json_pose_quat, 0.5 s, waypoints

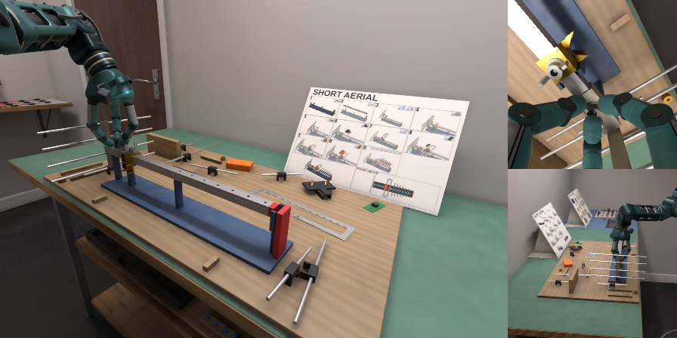R 512 235 136, 1 8 -100, -44 90 6, 13, tips 0 -16 153, 13 8 153, -11 6 151. Base. Camera 210 -362 315, 78 50 -38, 56 -83 5
{"arm": {"position": [0.512, 0.235, 0.136], "rotation": [0.013, -0.223, 0.974, 0.036], "gripper": 0.013, "thumb": [0.000, -0.016, 0.153], "index": [0.013, 0.008, 0.153], "middle": [-0.011, 0.006, 0.151]}, "base": [0.000, 0.000, 0.000]}

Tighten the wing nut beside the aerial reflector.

{"arm": {"position": [0.511, 0.238, 0.131], "rotation": [0.030, -0.407, 0.910, 0.067], "gripper": 0.024, "thumb": [0.000, -0.014, 0.152], "index": [0.014, 0.008, 0.153], "middle": [-0.026, 0.015, 0.157]}, "base": [0.000, 0.000, 0.001]}
